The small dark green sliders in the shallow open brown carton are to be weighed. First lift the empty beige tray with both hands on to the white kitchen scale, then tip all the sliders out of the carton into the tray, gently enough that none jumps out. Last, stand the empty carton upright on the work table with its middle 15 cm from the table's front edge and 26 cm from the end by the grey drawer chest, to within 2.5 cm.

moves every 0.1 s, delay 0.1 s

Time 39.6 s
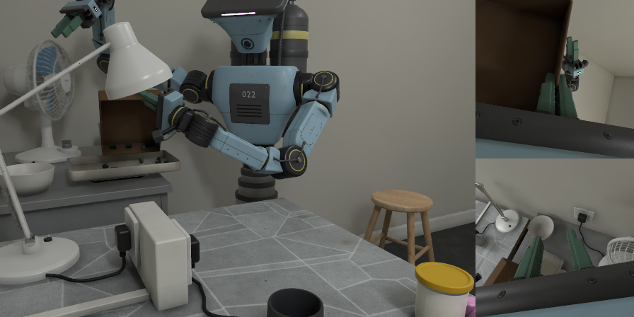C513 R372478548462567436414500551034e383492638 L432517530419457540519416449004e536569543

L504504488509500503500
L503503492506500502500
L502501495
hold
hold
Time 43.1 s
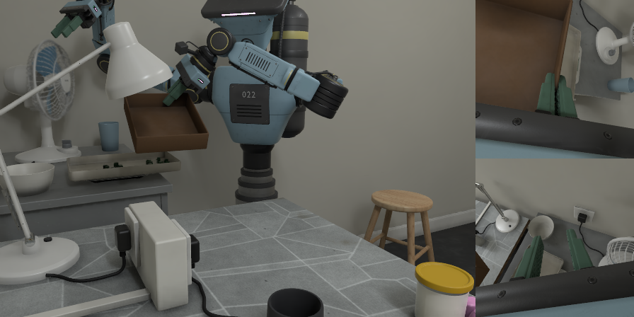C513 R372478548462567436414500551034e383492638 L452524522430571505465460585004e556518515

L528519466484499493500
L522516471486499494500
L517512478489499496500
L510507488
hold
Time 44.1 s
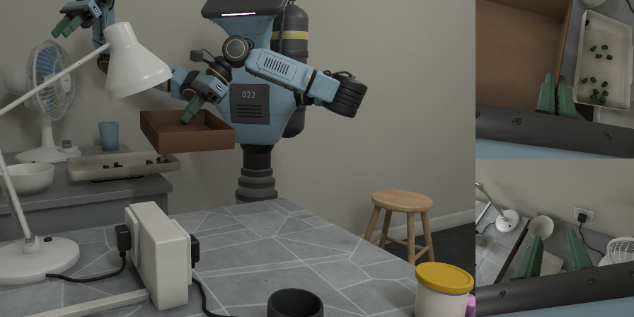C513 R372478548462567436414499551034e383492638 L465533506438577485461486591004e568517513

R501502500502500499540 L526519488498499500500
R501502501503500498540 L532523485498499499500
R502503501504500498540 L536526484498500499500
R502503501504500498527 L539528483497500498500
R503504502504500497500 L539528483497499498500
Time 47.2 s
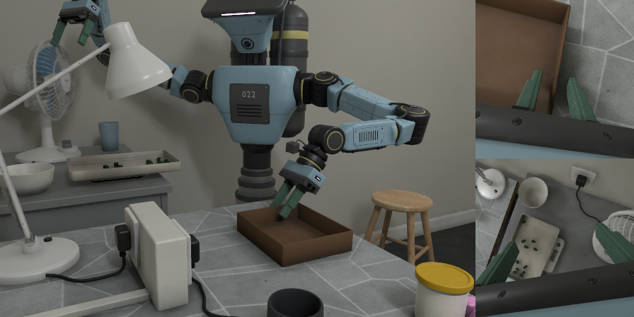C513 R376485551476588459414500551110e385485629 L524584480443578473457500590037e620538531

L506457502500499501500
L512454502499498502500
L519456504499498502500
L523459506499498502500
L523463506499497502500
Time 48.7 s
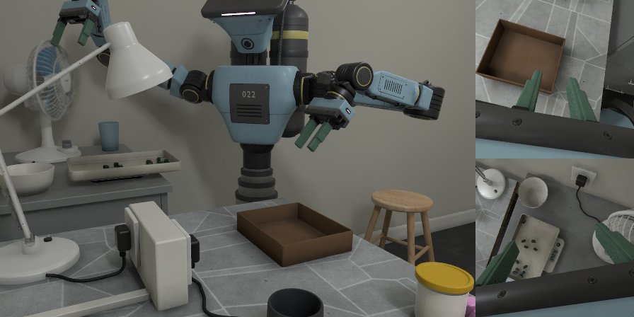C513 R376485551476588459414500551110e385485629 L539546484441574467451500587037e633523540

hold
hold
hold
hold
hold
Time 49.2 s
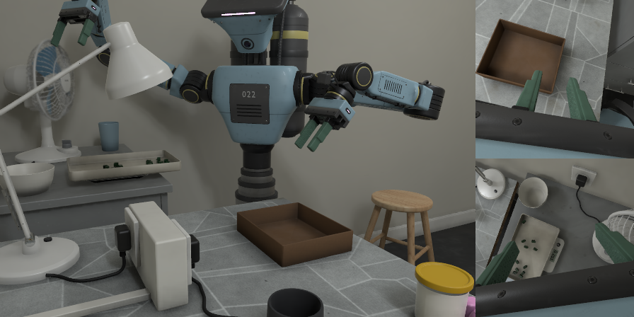C513 R376485551476588459414500551110e385485629 L539546484441574467451500587037e633523540

done
